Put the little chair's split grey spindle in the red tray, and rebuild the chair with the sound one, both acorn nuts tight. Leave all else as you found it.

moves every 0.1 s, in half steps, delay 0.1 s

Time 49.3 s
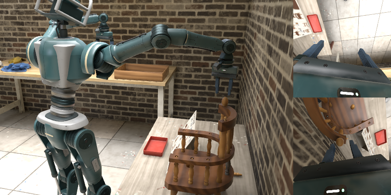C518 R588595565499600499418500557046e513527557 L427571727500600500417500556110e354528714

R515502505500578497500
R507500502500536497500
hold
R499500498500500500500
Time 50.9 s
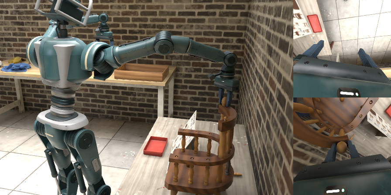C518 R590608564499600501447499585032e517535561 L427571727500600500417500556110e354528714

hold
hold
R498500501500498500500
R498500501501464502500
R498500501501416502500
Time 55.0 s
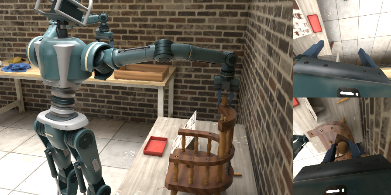C518 R590608564499600501590502457040e517542553 L427571727499600500417500556110e354528714

R500500500497626500500
R502500499497624500500
R500498500499624498500
R500500500500626500500
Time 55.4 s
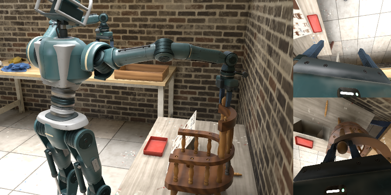C518 R590608564499600501523501403040e517541554 L427571727499600500417500556110e354528714

R500500500500626500500
R500500500499626498500
R500500500499624498500
R500500500500624500500
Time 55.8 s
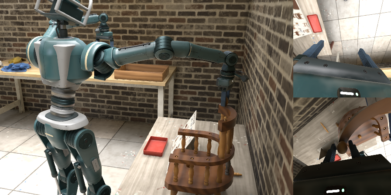C518 R590608564499600501437500422040e517539555 L427571727499600500417500556110e354528714

R500498500500624500500
R500500500500626500500
R500500500500626500500
R500500500498626501500
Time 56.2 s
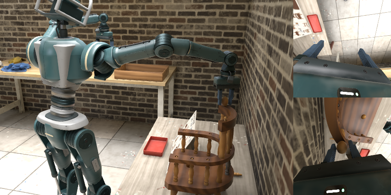C518 R590608564499600501401499511040e517536558 L427571727499600500417500556110e354528714

R500500500498624501500
R500500500500616500500
R500500500500574500500
R500500500500530500500
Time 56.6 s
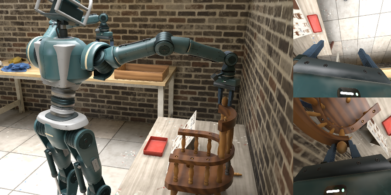C518 R590608564499600501436498577040e517535561 L427571727499600500417500556110e354528714

hold
hold
R500498500500498500460
hold
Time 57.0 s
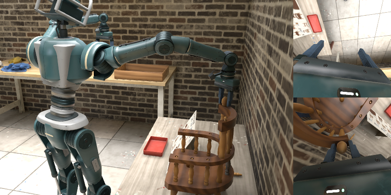C518 R590608564499600501447498585040e518535561 L427571727499600500417500556110e354528714

R500500500
hold
R498500501500492500500
R498500501500450500500
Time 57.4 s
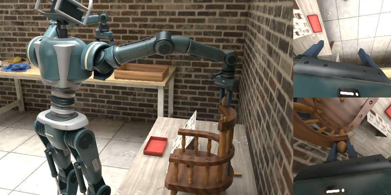C518 R590608564499600501447498585029e518535561 L427571727499600500417500556110e354528714

R498500501500404500500
R498500501500380500500
R498500501501374502500
R498500501501374502500
